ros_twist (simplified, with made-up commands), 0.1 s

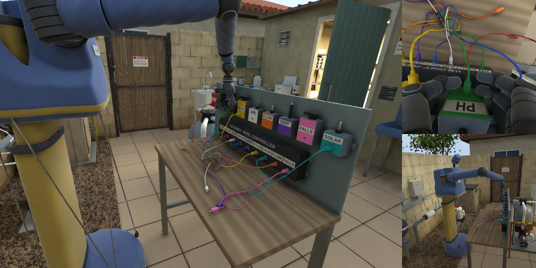R 841 49 268, 3 1 -100, -19 98 1, 29, tips 0 -27 159, 15 23 160, -15 25 160. Base. Camera 278 -1075 550, 31 89 -33, 94 -33 2

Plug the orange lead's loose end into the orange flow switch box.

twist: {linear: {x: -0.049, y: 0.003, z: 0.099}, angular: {x: 0.00, y: 0.00, z: 0.27}}
gripper: {position: 0.031}
thumb: {thumb_x: 0.000, thumb_y: 0.000, thumb_z: 0.000}
index: {index_x: 0.000, index_y: 0.000, index_z: 0.000}
middle: {middle_x: 0.000, middle_y: -0.010, middle_z: -0.001}
cmd_vel: {linear: {x: 0.000, y: 0.000}, angular: {z: 0.00}}
